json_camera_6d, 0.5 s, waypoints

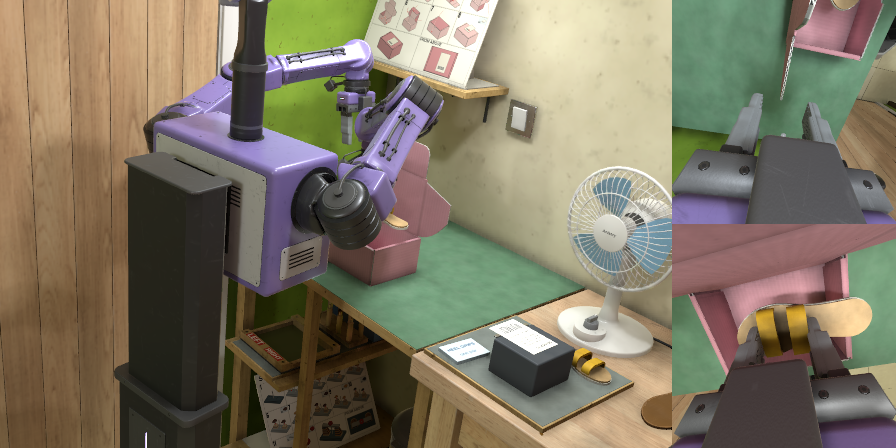R 105 -48 1968, 7 87 49, 61 35 -71, 50. L 50 -225 2099, -2 96 27, -76 16 -63, 47. Base. Camera 864, 10 -92 -38
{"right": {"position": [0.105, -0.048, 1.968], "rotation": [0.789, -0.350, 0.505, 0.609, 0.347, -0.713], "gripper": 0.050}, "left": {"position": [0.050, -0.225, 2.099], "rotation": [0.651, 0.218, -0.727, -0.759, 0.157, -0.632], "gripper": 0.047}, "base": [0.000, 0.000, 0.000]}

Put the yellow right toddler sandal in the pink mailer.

{"right": {"position": [0.088, 0.042, 2.046], "rotation": [0.783, -0.359, 0.508, 0.618, 0.354, -0.702], "gripper": 0.040}, "left": {"position": [0.050, -0.224, 2.098], "rotation": [0.651, 0.218, -0.727, -0.759, 0.156, -0.632], "gripper": 0.047}, "base": [0.000, 0.000, 0.000]}
